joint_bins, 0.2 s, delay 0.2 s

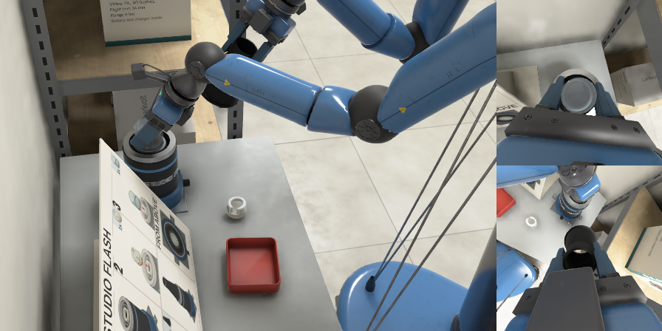R joints -16 9 124 -1 -100 -50, 535 -88 296, 53 13 -84, 79 -45 43, 52. L joints -20 31 67 -9 -64 -164, 715 25 175, 57 -5 -82, -8 -100 0, 56. Torso joints 741. Camera 446 1050 1029, 4 -74 -67, -100 -8 3

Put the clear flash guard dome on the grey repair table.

128 128 128 128 128 128 117 128 128 146 129 110 125 125 128
